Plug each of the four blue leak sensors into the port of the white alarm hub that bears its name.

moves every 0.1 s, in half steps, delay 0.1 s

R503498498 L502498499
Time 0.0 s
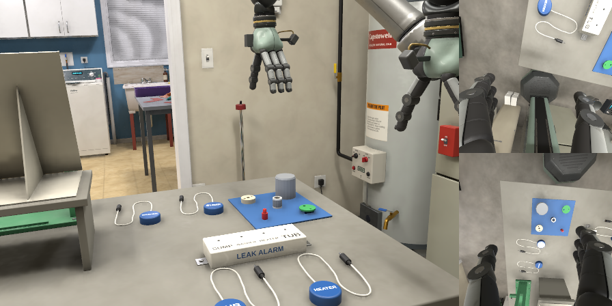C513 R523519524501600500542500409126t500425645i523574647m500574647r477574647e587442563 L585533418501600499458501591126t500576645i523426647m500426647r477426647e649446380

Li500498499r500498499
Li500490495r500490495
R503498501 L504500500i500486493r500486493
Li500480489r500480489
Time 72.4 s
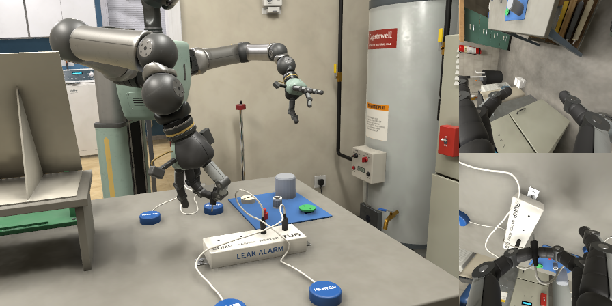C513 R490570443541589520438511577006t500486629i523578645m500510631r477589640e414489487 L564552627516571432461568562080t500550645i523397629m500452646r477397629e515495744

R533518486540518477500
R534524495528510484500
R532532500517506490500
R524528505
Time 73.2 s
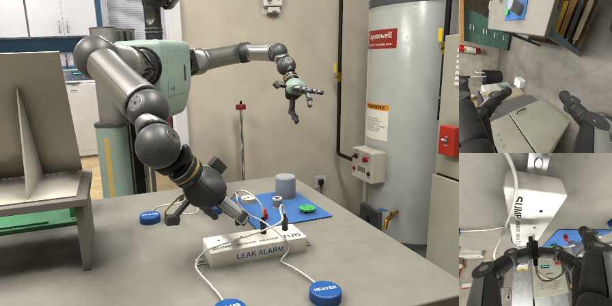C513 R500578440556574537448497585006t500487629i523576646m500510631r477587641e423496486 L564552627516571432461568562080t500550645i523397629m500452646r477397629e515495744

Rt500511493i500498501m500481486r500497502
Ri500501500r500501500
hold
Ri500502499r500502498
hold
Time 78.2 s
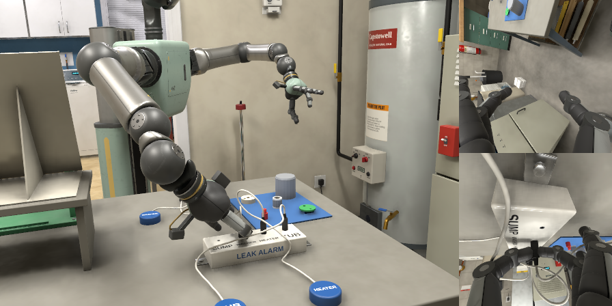C513 R501586442556573538448496585006t500487629i523577645m500511631r477578645e424500486 L564552627516571432461568562080t500550645i523397629m500452646r477397629e515495744

Rt500517488i500494502m500473480r500494502
Rt500514491m500478485r500496501
Ri500501500r500500499
Rt500514491i500503499r500503499
Rt500513492i500504498m500479486r500504499
Rt500508494i500511495m500487491r500512495
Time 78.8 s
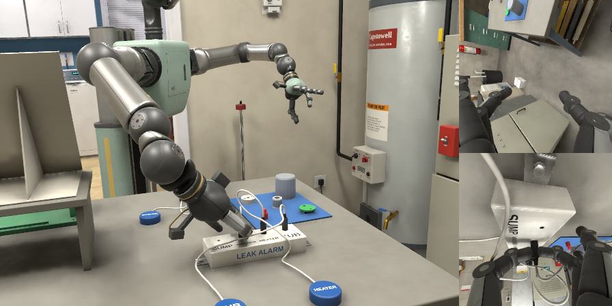C513 R501586442556573538448496585006t500487630i523575646m500510632r477575646e424500486 L564552627516571432461568562080t500550645i523397629m500452646r477397629e515495744

Rt500500498i500514493m500499497r500519489
Rt500495499i500519489m500506499r500521487
Rm500507500r500518487
Rt500495500i500512491m500507500
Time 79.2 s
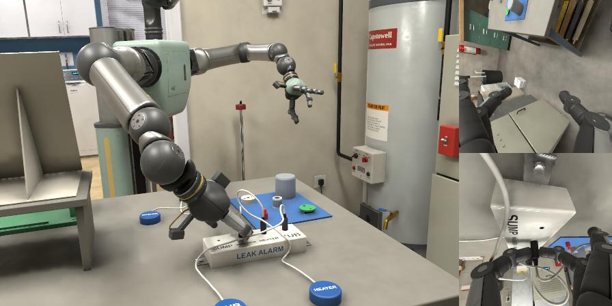C513 R501586442556573538448496585013t500483629i523593636m500514630r477597633e424500486 L564552627516571432461568562080t500550645i523397629m500452646r477397629e515495744

Rt500498500i500509493m500503500
hold
Rm500499500
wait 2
R486484496t500498500m500502500
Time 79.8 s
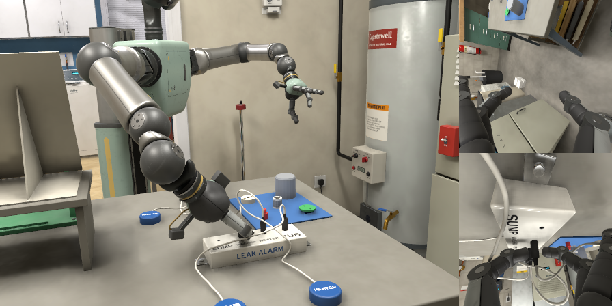C513 R501586442556573538448496585018t500481628i523602629m500517630r477602629e424500486 L564552627516571432461568562080t500550645i523397629m500452646r477397629e515495744

R472472491501502502500
R456460495513510511500
R449452503526520522500
R452450516537528532500e508466502
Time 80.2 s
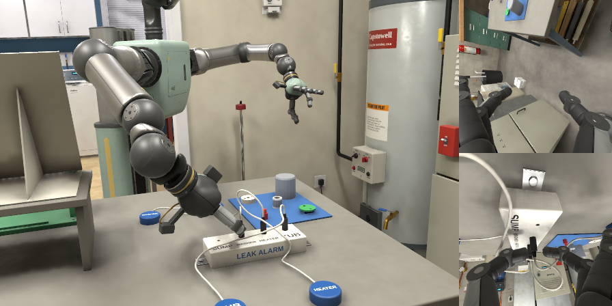C513 R494580440555574540453488588021t500480628i523602629m500519631r477602629e422496486 L564552627516571432461568562080t500550645i523397629m500452646r477397629e515495744

R456456527541532536500
R462462538541532541500
R464466546541534544500
R468470553536532544500
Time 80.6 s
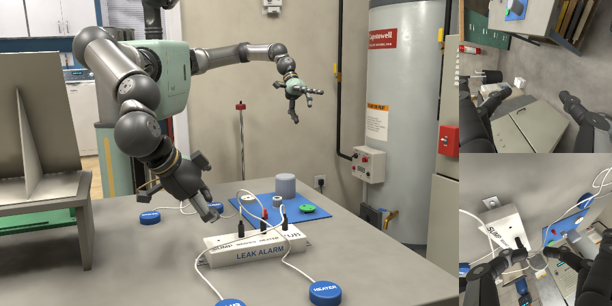C513 R485571446544574550484452586022t500479629i523602629m500519631r477602629e424489487 L564552627516571432461568562080t500550645i523397629m500452646r477397629e515495744

R467472560535532545500
R469474568533532546500
R468478573531530547500
R469482579528530546500
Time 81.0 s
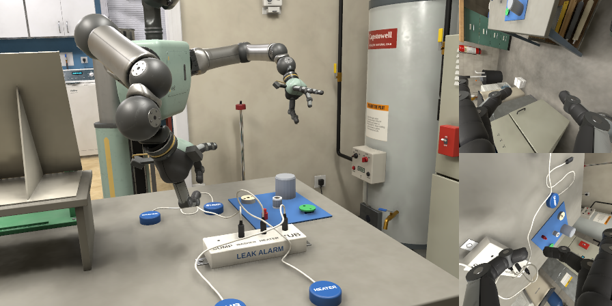C513 R479567457535574558518434573022t500479629i523602629m500519631r477602629e424484488 L564552627516571432461568562080t500550645i523397629m500452646r477397629e515495744

R471484583526530545500e473478506
R470488588526528545500e462482506
R470490593524528546500e457486506
R472496596519526546500e452496504
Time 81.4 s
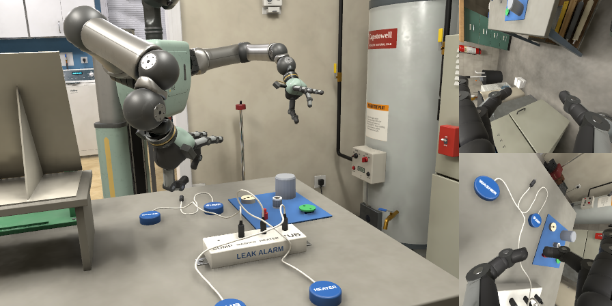C513 R472563477522571567559436549022t500479629i523602629m500519631r477602629e414480489 L564552627516571432461568562080t500550645i523397629m500452646r477397629e515495744

R472500596518524545500e452502504
R471506599517524546500e456502507
R474512600515524547500e461498508
R475522599514524545500e468506504
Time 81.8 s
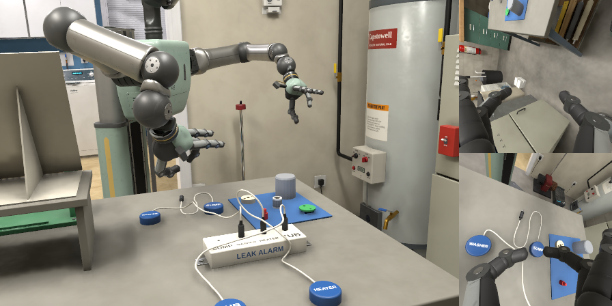C513 R466564498511568572585456528022t500479629i523602629m500519631r477602629e404480491 L564552627516571432461568562080t500550645i523397629m500452646r477397629e515495744

R476534596512522541500e472522500
R479554588509518536500
R481568575507514528500
R486572552503508514500
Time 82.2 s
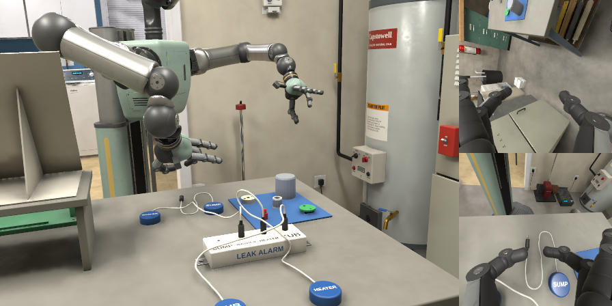C513 R462574517502564577598482513022t500479629i523602629m500519631r477602629e399486490 L564552628516571432461568562080t500550645i523397629m500452646r477397629e515495744

R492568530500504504500
R496550514
R498530505
R498512501
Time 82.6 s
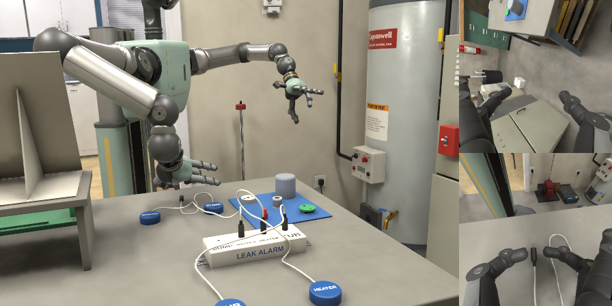C513 R460587523501563577599486510022t500479629i523602629m500519631r477602629e401492489 L564552627516571432461568562080t500550645i523397629m500452646r477397629e515495744

R498502501
hold
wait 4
R498500501
hold
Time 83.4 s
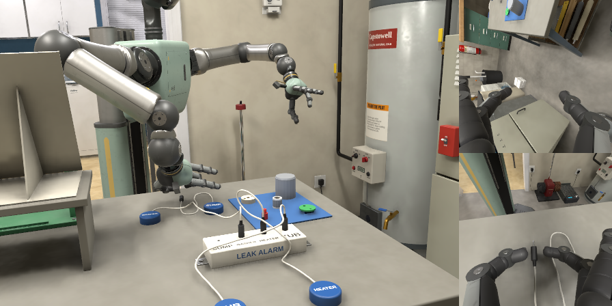C513 R460588523501564577599486510022t500479629i523602629m500519631r477602629e401492489 L564552627516571432461568562080t500550645i523397629m500452646r477397629e515495744

hold
hold
R502506503
R505514504500498500500
R502524503
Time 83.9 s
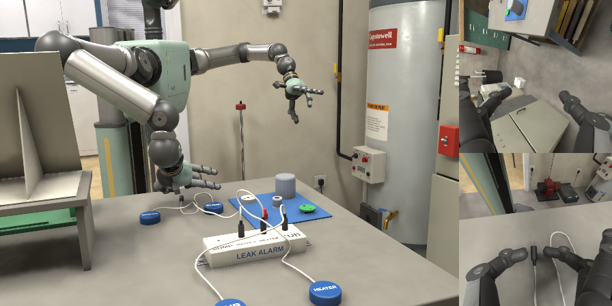C513 R461589523501564577599486510022t500479629i523602629m500519631r477602629e402495488 L564552627516571432461568562080t500550645i523397629m500452646r477397629e515495744

R501530502
R499530503
R498524501
R498516501
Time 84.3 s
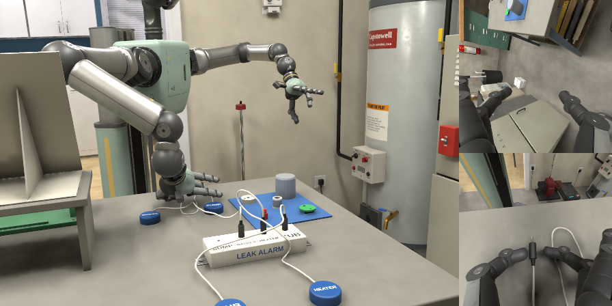C513 R461595524500563577598486511022t500479629i523602629m500519631r477602629e403500487 L564552627516571432461568562080t500550645i523397629m500452646r477397629e515495744

R498510501t500499501
hold
hold
Rt500498503
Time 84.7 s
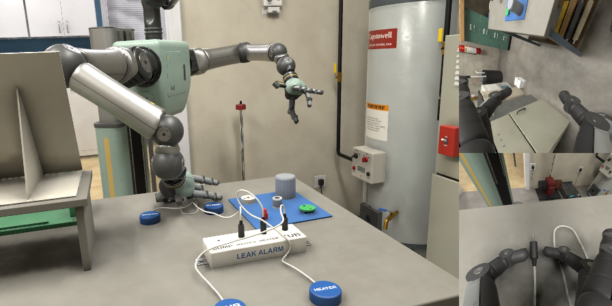C513 R461596524500564577599487511021t500480627i523602629m500519631r477602629e403501487 L564552628516571431461568562080t500550645i523397629m500452646r477397629e515495743

hold
Rt500498504
hold
Rt500500503m500498500
Rt500503502m500495500
Rt500503501
Rt500503501m500495500
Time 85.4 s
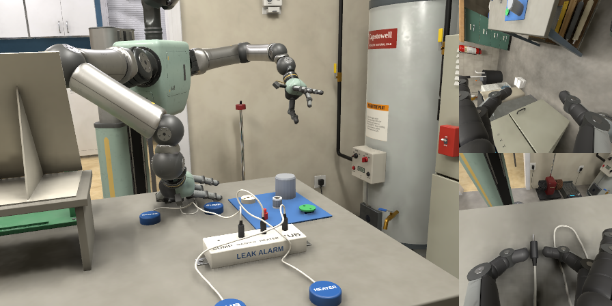C513 R461596524500564577599488511017t500482628i523602629m500516631r477602629e403500487 L564552628516571431461568562080t500550645i523397629m500452646r477397629e515495743

Rt500503501m500495500
Rm500495500
Rt500503501m500495500
Rt500503501m500495500
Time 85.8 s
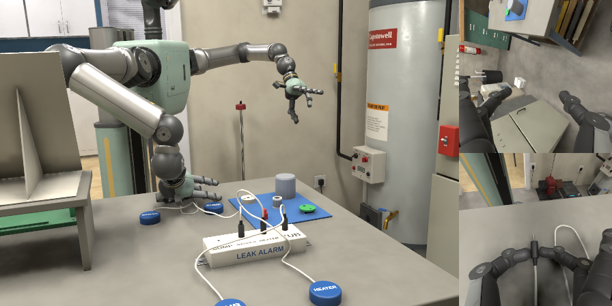C513 R461596524500564577599487511010t500483628i523602629m500511631r477602629e403500487 L564552628516571431461568562080t500550645i523397629m500452646r477397629e515495743

Rt500499501m500499499
Rt500508496i500497502m500485490r500498502
Rt500517490i500494505m500473477r500496504
Rt500523484i500494505m500467467r500494505
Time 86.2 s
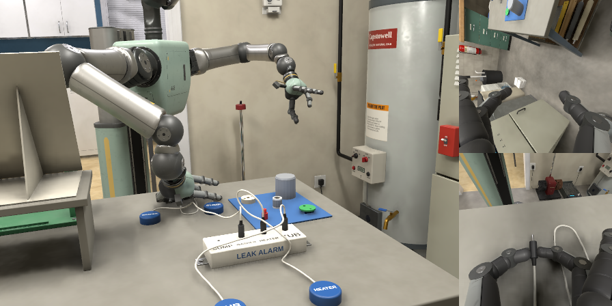C513 R461596524500564577599487511007t500484627i523600631m500508630r477602629e403500487 L564552628516571431461568562080t500550645i523397629m500452646r477397629e515495743

Ri500494505r500494505
R501500502t500524483i500494505m500466466r500494505
R501492502i500493505r500494505
R499484503t500524482i500493504m500465465r500494505
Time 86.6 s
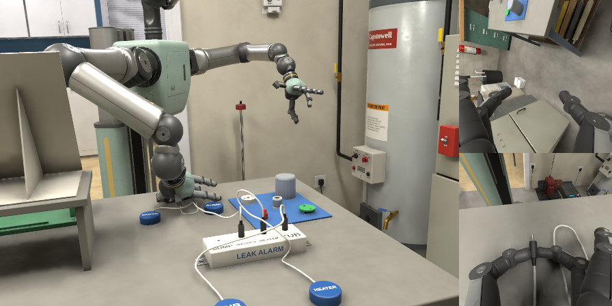C513 R461596523501564577598486511006t500485628i523594637m500509631r477599632e403500487 L564552628516571432461568562080t500550645i523397629m500452646r477397629e515495743

R497478502i500493504m500465464r500494505
R498476504t500522483i500493504m500466466r500493505
R499476503t500519486i500493504m500469471r500493504
R498478501t500516489i500493504m500472477r500493504
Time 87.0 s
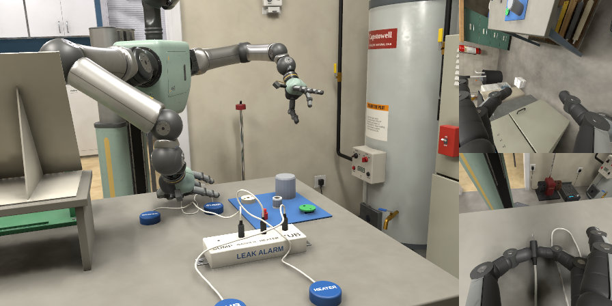C513 R461592524500564577598486511006t500485628i523585642m500509632r477591639e402496488 L564552627516571432461568562080t500550645i523397629m500452646r477397629e515495744

R498480501t500513492i500493503m500477482r500493504
R499484503t500511493m500480485r500493504
R499490503r500493503
R498494501
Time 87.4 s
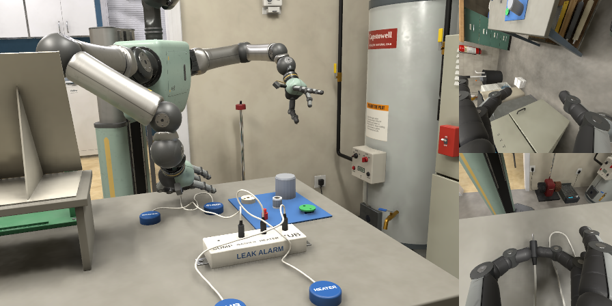C513 R461588524500564577598486511006t500485628i523577645m500509632r477582643e401494488 L564552627516571432461568562080t500550645i523397629m500452646r477397629e515495744

hold
Rr500498501
hold
hold
R498482501
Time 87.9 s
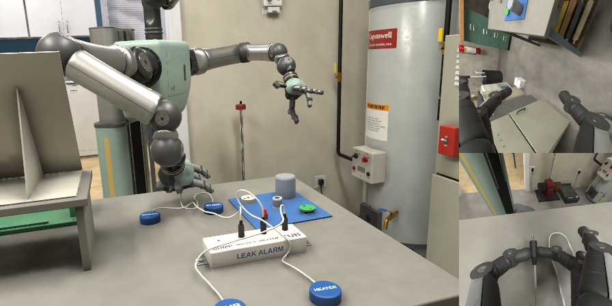C513 R461588523500564577598486511006t500485628i523577646m500509632r477577645e401494488 L564552627516571432461568562080t500550645i523397629m500452646r477397629e515495744

R499460498499500498500
R506434485498496492500
R510414469498492485500
R513414454495484471500
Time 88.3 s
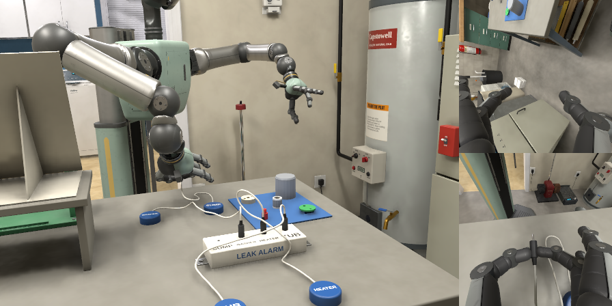C513 R463575520502564577597480514006t500485628i523577646m500509632r477577646e399486490 L564552627516571432461568562080t500550645i523397629m500452646r477397629e515495744

R516428443490478458500t500514491i500501500m500477482r500501500
R519442436487474452500t500517489m500474478
R522452433486472451500t500519487m500471474
R522464433484472452500t500521485m500468470
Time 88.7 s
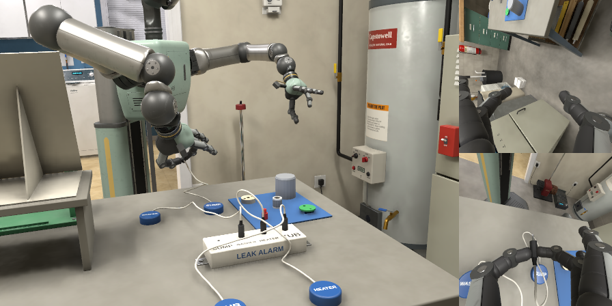C513 R467562505512569572581451533006t500485629i523578645m500509632r477578645e399477493 L564552627516571432461568562080t500550645i523397629m500452646r477397629e515495744

R521470431481472451500t500523482m500466465r500500499
R521476431480470449500t500524481m500465463
R521480428479468450500
R521484428475468452500
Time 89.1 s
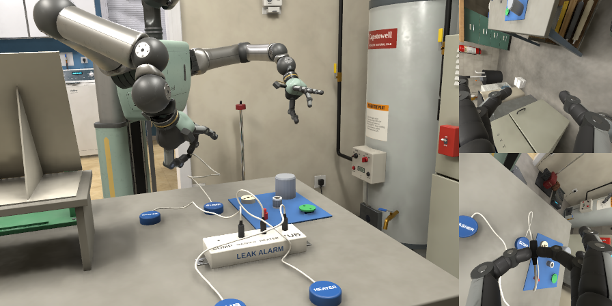C513 R472557489523572566548433556006t500486629i523578645m500509632r477578645e402471494 L564552627516571432461568562080t500550645i523397629m500452646r477397629e515495744

R521488431474470455500
R521494428472468454500
R523498427472468454500
R522502430471468457500
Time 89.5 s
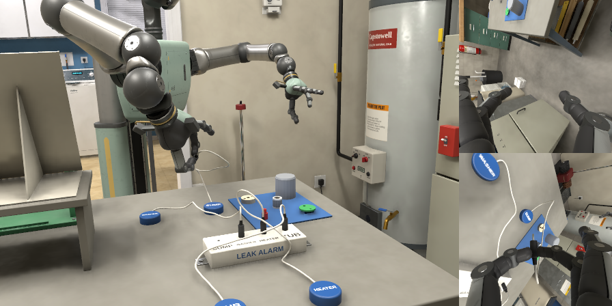C513 R478556473533574558510436576006t500486629i523578645m500509632r477578644e406470494 L564552627516571432461568562080t500550645i523397629m500452646r477397629e515495744

R522506430466468457500
R522512430465468458500
R522516430466468460500
R521524431465470462500
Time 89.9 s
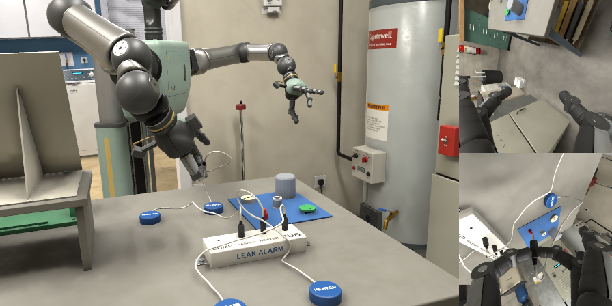C513 R483559457544575549472459587006t500486629i523578645m500509632r477578644e410474492 L564552627516571432461568562080t500550645i523397629m500452646r477397629e515495744

R522532433463470463500
R520542438462470466500
R519552444467474470500
R515556457478484481500
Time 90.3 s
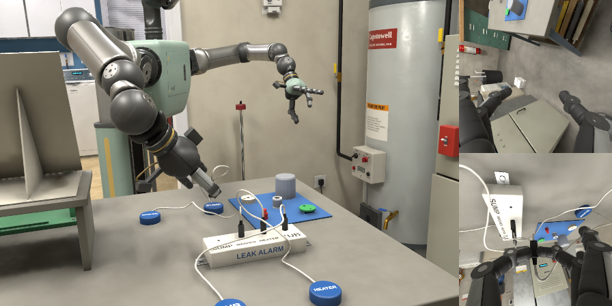C513 R488568443552575541446492584006t500486629i523578646m500509632r477578644e415484488 L564552627516571432461568562080t500550645i523397629m500452646r477397629e515495744

R509558472489494493500
R504546486496500498500
R500530496
R498512501t500521483i500499500m500466467r500498501
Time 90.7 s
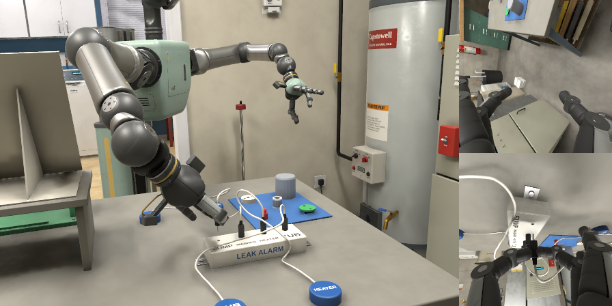C513 R489579438554575539443498582006t500486629i523578646m500509632r477578644e419493486 L564552627516571432461568562080t500550645i523397629m500452646r477397629e515495744

Rt500519486i500497501m500470473r500495502
Rt500516489i500495502m500473478r500494503
Rt500512491i500495502m500478483r500495502
Rt500511492i500498500m500480485r500499501
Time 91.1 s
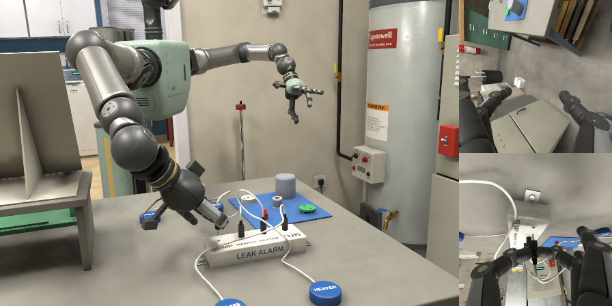C513 R489579438554575539444498583006t500485629i523573647m500509632r477573647e419493486 L564552627516571432461568562080t500550645i523397629m500452646r477397629e515495744

Ri500502499r500502499
hold
Ri500504499r500503499
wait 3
R498496505
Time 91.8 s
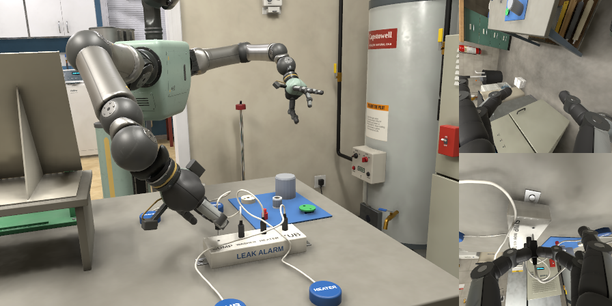C513 R489579438554575539444498583006t500485629i523577646m500509632r477576646e419493486 L564552627516571432461568562080t500550645i523397629m500452646r477397629e515495744

Rr500501499
hold
hold
R498502505
R497508506502500499500
